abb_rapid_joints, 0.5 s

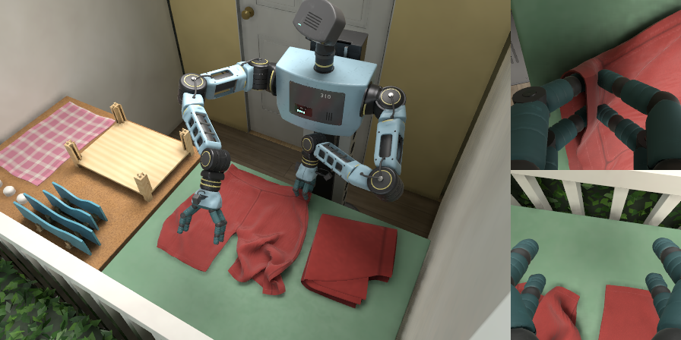R joints 106 33 -107 85 -112 54 -32, 684 -143 258, 69 6 -72, 9 -100 0, 99, tips 19 -58 131, 19 57 131, -19 57 131, -19 -58 131. L joints 69 19 -110 134 -141 94 114, 268 18 41, 34 -4 -94, 94 -8 34, 0, tips 19 7 128, 19 -7 129, -19 -6 129, -19 7 129. Torso joints 682. Base. Camera 1212 351 1282, -59 -33 -74, -43 90 -6
T_ROB_R: MoveAbsJ [105.8,33.4,-107.4,84.6,-112.4,53.8,-32.4], vmax, fine, tool0;
T_ROB_R: g_MoveTo 99.0;
T_ROB_R: Set_thumb [18.6,-57.8,131.4];
T_ROB_R: Set_index [18.6,57.4,131.4];
T_ROB_R: Set_middle [-18.6,57.3,131.3];
T_ROB_R: Set_ring [-18.6,-58.2,131.2];
T_ROB_L: MoveAbsJ [69.0,19.4,-109.6,133.9,-141.3,94.0,114.5], vmax, fine, tool0;
T_ROB_L: g_MoveTo 0.0;
T_ROB_L: Set_thumb [18.9,7.4,128.0];
T_ROB_L: Set_index [18.6,-7.1,129.4];
T_ROB_L: Set_middle [-18.6,-5.8,128.6];
T_ROB_L: Set_ring [-18.6,6.9,129.2];
Set_torso [682.5];
Set_base [0.0,0.0,0.0];

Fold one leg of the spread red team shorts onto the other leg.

T_ROB_R: MoveAbsJ [105.8,33.2,-107.5,84.6,-112.4,53.7,-32.3], vmax, fine, tool0;
T_ROB_R: g_MoveTo 99.5;
T_ROB_R: Set_thumb [18.6,-58.0,131.3];
T_ROB_R: Set_index [18.6,57.8,131.3];
T_ROB_R: Set_middle [-18.6,57.7,131.2];
T_ROB_R: Set_ring [-18.6,-57.7,131.1];
T_ROB_L: MoveAbsJ [69.3,19.5,-108.5,134.7,-140.2,94.9,114.3], vmax, fine, tool0;
T_ROB_L: Set_thumb [18.5,-9.6,118.7];
T_ROB_L: Set_index [18.6,21.0,110.4];
T_ROB_L: Set_middle [-18.6,21.1,109.8];
T_ROB_L: Set_ring [-18.6,-21.0,110.6];
Set_torso [674.9];
Set_base [0.2,0.2,0.0];
